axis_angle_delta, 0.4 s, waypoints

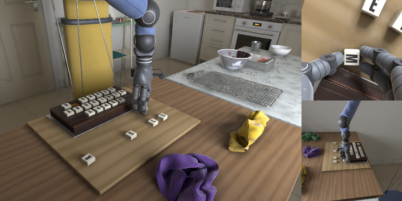R 695 -149 35, 1 0 -100, 57 -82 0, 27, tips 0 -25 177, 15 23 179, -15 24 178. Base. Camera 1334 -627 475, -69 56 -46, 61 79 4

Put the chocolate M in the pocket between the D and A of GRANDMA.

position: 0.0 0.0 0.0; gripper: 1.0; thumb: 0.0 0.6 -0.2; index: 0.0 -0.6 -0.2; middle: 0.0 -0.3 0.0
base: 0.0 0.0 0.0
